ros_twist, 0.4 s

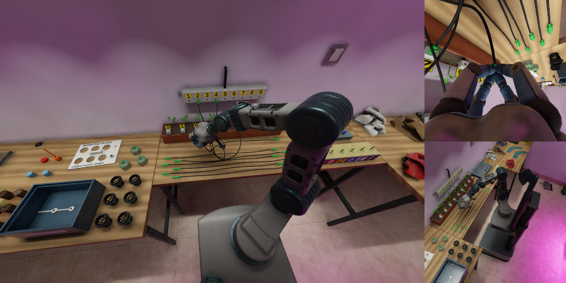R 508 170 166, 39 48 -79, -18 88 44, 0, tips 0 -12 159, 14 0 160, 0 6 156, -9 0 157. Base. Head -8 50. Camera 16 152 726, 64 -9 -77, -14 -99 0

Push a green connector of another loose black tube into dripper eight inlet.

twist: {linear: {x: -0.007, y: -0.129, z: 0.010}, angular: {x: -0.02, y: 0.00, z: -0.71}}
gripper: {position: 0.000}
thumb: {thumb_x: 0.000, thumb_y: 0.000, thumb_z: 0.000}
index: {index_x: 0.000, index_y: 0.000, index_z: 0.000}
middle: {middle_x: 0.000, middle_y: 0.000, middle_z: 0.000}
ring: {ring_x: 0.000, ring_y: 0.000, ring_z: 0.000}
cmd_vel: {linear: {x: 0.000, y: 0.000}, angular: {z: 0.000}}
head: {pan: 0.00, tilt: 0.00}
